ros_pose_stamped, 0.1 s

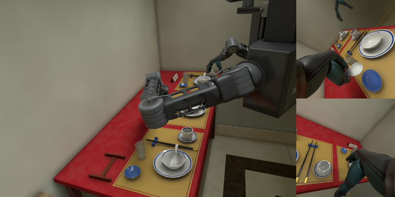R 470 -222 937, 0 0 -100, 100 0 0, 96, tips 15 -12 123, 21 106 124, 4 106 125, -13 107 122. L 546 201 873, 26 2 -96, -32 95 -6, 14, tips 15 -32 124, 24 -63 126, 7 -59 125, -10 -42 57. Base. Camera -333 905 1435, 74 -51 -44, -60 -79 -11
right_pose: {position: {x: 0.4699, y: -0.2223, z: 0.9372}, orientation: {x: -0.707, y: -0.707, z: 0.000, w: 0.000}}
right_gripper: {position: 0.0960}
right_thumb: {thumb_x: 0.0150, thumb_y: -0.0120, thumb_z: 0.1231}
right_index: {index_x: 0.0211, index_y: 0.1056, index_z: 0.1242}
right_middle: {middle_x: 0.0040, middle_y: 0.1063, middle_z: 0.1253}
right_ring: {ring_x: -0.0125, ring_y: 0.1067, ring_z: 0.1216}
left_pose: {position: {x: 0.5465, y: 0.2005, z: 0.8728}, orientation: {x: -0.165, y: 0.977, z: -0.010, w: 0.133}}
left_gripper: {position: 0.0142}
left_thumb: {thumb_x: 0.0151, thumb_y: -0.0317, thumb_z: 0.1242}
left_index: {index_x: 0.0236, index_y: -0.0627, index_z: 0.1255}
left_middle: {middle_x: 0.0066, middle_y: -0.0591, middle_z: 0.1250}
left_ring: {ring_x: -0.0099, ring_y: -0.0421, ring_z: 0.0572}
base: {forward: 0.0000, left: 0.0000, turn_left: 0.000}

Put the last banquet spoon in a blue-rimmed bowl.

right_pose: {position: {x: 0.4698, y: -0.2224, z: 0.9372}, orientation: {x: -0.707, y: -0.707, z: 0.000, w: 0.000}}
right_thumb: {thumb_x: 0.0149, thumb_y: -0.0120, thumb_z: 0.1231}
left_pose: {position: {x: 0.5336, y: 0.1774, z: 0.8729}, orientation: {x: -0.079, y: 0.987, z: -0.022, w: 0.141}}
left_gripper: {position: 0.0002}
left_thumb: {thumb_x: 0.0159, thumb_y: -0.0384, thumb_z: 0.1226}
left_index: {index_x: 0.0233, index_y: -0.0586, index_z: 0.1244}
left_middle: {middle_x: 0.0064, middle_y: -0.0575, middle_z: 0.1243}
left_ring: {ring_x: -0.0099, ring_y: -0.0418, ring_z: 0.0574}
base: {forward: 0.0001, left: -0.0002, turn_left: 0.000}
